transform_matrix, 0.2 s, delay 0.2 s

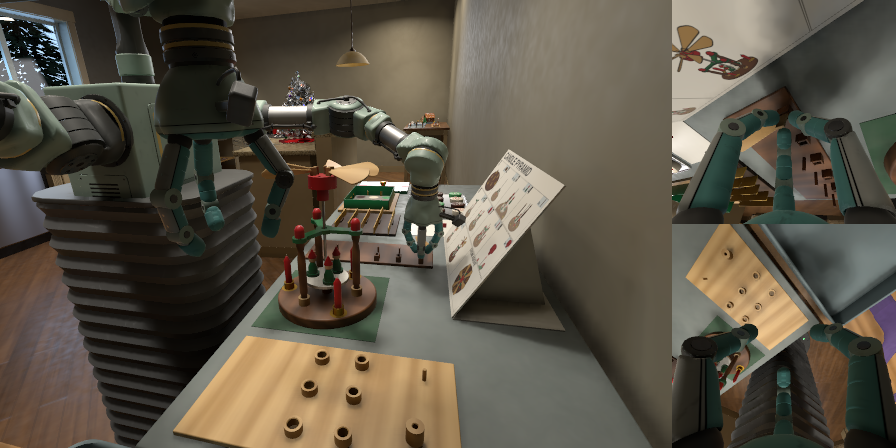R 420 -365 286, 1 -2 -100, -95 -32 -1, 67, tips 0 -42 147, 36 21 146, -37 21 147. L 613 161 46, -1 19 -98, -3 -98 -19, 14, tips 0 15 147, 13 -7 147, -14 -8 147. Base. Camera 614 -660 401, -24 91 -33, 97 24 -4
right matrix: 0.316 -0.949 0.013 0.420 -0.949 -0.316 -0.019 -0.365 0.022 -0.007 -1.000 0.286; gripper: 0.067; thumb: 0.000 -0.042 0.147; index: 0.036 0.021 0.146; middle: -0.037 0.021 0.147
left matrix: 1.000 -0.027 -0.006 0.613 -0.025 -0.981 0.192 0.161 -0.011 -0.192 -0.981 0.046; gripper: 0.014; thumb: 0.000 0.015 0.147; index: 0.013 -0.007 0.147; middle: -0.014 -0.008 0.147
base: 0.000 0.000 0.000

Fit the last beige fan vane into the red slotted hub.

right matrix: 0.316 -0.949 0.014 0.420 -0.949 -0.316 -0.019 -0.365 0.022 -0.007 -1.000 0.286; gripper: 0.069; index: 0.037 0.022 0.146
left matrix: 1.000 -0.028 -0.004 0.614 -0.026 -0.981 0.192 0.161 -0.009 -0.192 -0.981 0.046; gripper: 0.000; thumb: 0.000 0.012 0.147; index: 0.006 -0.003 0.145; middle: -0.007 -0.004 0.145
